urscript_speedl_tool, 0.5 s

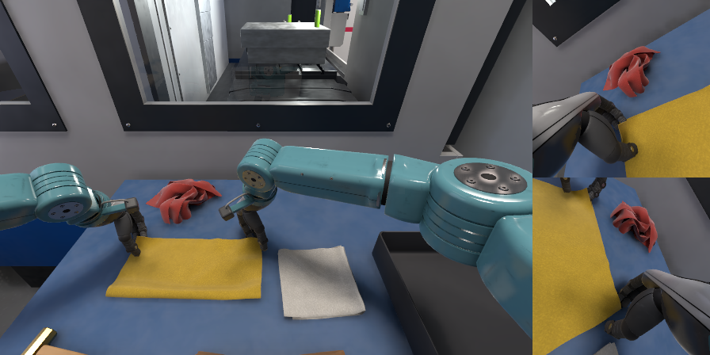R -20 444 377, 25 94 -25, -47 34 81, 38, tips 15 20 125, 21 73 125, 4 73 126. L -287 442 367, 17 98 -13, 25 -17 -95, 38, tips 16 -20 124, 21 -73 125, 4 -73 125. Base. Head 0 36. Camera 468, 0 58 81, 100 0 0

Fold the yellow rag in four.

speedl(in_tool([-0.015, 0.000, -0.028, -0.10, 0.00, -0.02]), a=5) # right
rq_move(153) # right
set_thumb([0.000, 0.000, 0.000]) # right
set_index([0.000, 0.000, 0.000]) # right
set_middle([0.000, 0.000, 0.000]) # right
speedl(in_tool([0.003, -0.016, -0.028, 0.04, 0.00, 0.05]), a=5) # left
rq_move(154) # left
set_thumb([0.000, 0.000, 0.000]) # left
set_index([0.000, 0.000, 0.000]) # left
set_middle([0.000, 0.000, 0.000]) # left
set_base([0.000, 0.000, 0.000])
set_head([0.00, 0.00])
